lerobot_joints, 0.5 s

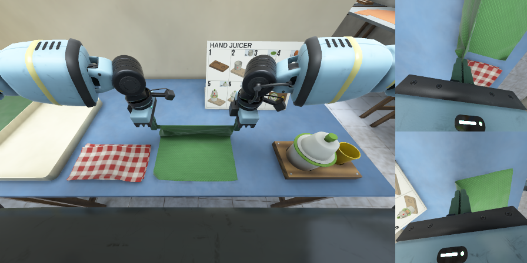R joints 132 34 -110 108 -85 74 -18, 488 -145 114, 6 0 -100, -100 1 -6, 2. L joints 131 37 -110 108 94 -74 -21, 494 163 111, 6 -1 -100, -100 -1 -6, 2. Torso joints 400. Base. Head 0 54. Camera 189 0 495, 59 0 -81, 0 -100 0
{"right_j1.pos": 132.2, "right_j2.pos": 34.1, "right_j3.pos": -110.5, "right_j4.pos": 108.0, "right_j5.pos": -85.1, "right_j6.pos": 74.0, "right_j7.pos": -18.0, "right_grip.pos": 1, "left_j1.pos": 131.1, "left_j2.pos": 37.2, "left_j3.pos": -109.8, "left_j4.pos": 107.9, "left_j5.pos": 94.0, "left_j6.pos": -74.3, "left_j7.pos": -20.6, "left_grip.pos": 2, "t1.pos": 400.2, "forward.pos": 0.0, "left.pos": 0.0, "turn_left.pos": 0.0, "pan.pos": 0.1, "tilt.pos": 53.9}

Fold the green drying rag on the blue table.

{"right_j1.pos": 132.0, "right_j2.pos": 37.5, "right_j3.pos": -113.4, "right_j4.pos": 127.8, "right_j5.pos": -95.0, "right_j6.pos": 71.7, "right_j7.pos": 0.0, "right_grip.pos": 0, "left_j1.pos": 131.0, "left_j2.pos": 41.8, "left_j3.pos": -113.3, "left_j4.pos": 127.7, "left_j5.pos": 83.7, "left_j6.pos": -72.0, "left_j7.pos": -3.6, "left_grip.pos": 0, "t1.pos": 399.8, "forward.pos": 0.0, "left.pos": -0.1, "turn_left.pos": 0.0, "pan.pos": -0.1, "tilt.pos": 53.9}
